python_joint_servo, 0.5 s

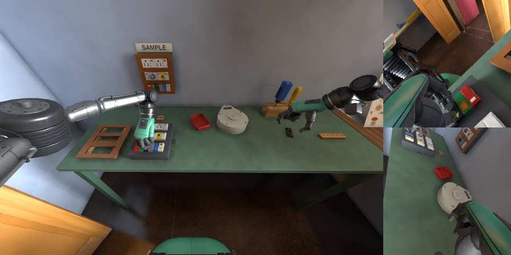R joints 118 72 -124 78 130 -57 -59, 524 -416 168, -2 -1 -100, 64 77 -3, 43, tips 15 7 119, 15 86 119, 6 44 74, -10 40 66, -22 39 59. L joints 90 24 -105 54 108 -107 -160, 504 211 69, 1 0 -100, 98 -17 1, 9, tips 16 -32 124, 24 -58 126, 6 -53 125, -10 -43 56, -22 -42 51. Torso joints 261. Base. Head 0 38. Camera 132 0 539, 72 0 -69, 0 -100 0
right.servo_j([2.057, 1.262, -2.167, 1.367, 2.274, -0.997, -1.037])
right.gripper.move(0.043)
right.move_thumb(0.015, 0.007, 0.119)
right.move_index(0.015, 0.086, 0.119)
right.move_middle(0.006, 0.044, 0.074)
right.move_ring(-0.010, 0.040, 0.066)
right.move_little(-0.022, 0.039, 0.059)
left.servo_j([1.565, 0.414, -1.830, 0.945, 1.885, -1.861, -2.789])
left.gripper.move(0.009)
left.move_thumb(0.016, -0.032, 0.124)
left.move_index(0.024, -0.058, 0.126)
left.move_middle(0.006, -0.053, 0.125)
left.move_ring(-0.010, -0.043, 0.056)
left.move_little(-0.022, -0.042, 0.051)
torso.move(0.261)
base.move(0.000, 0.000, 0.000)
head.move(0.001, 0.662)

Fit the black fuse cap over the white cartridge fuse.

right.servo_j([2.060, 1.263, -2.167, 1.370, 2.272, -0.997, -1.034])
right.gripper.move(0.042)
left.servo_j([1.544, 0.464, -1.786, 0.889, 2.048, -1.799, -2.476])
left.gripper.move(0.016)
left.move_thumb(0.015, -0.028, 0.125)
left.move_index(0.024, -0.062, 0.125)
left.move_middle(0.006, -0.057, 0.125)
left.move_little(-0.021, -0.041, 0.051)
